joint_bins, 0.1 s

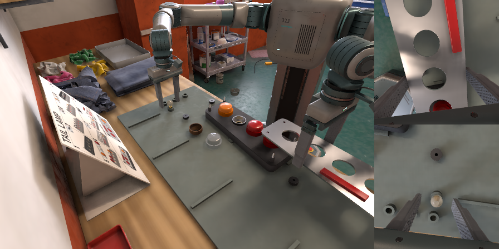R joints 99 43 -99 87 97 -88 -31, 673 -304 52, 0 0 -100, 96 -27 0, 68. L joints 94 37 -83 81 -88 100 -64, 695 262 106, 0 0 -100, 95 -31 0, 122. Torso joints 580. Base. Camera 1211 284 546, -58 -53 -62, -64 77 -7

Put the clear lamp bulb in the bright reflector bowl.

128 128 128 127 128 128 127 135 128 128 128 128 128 128 128 224 128 128 128 128
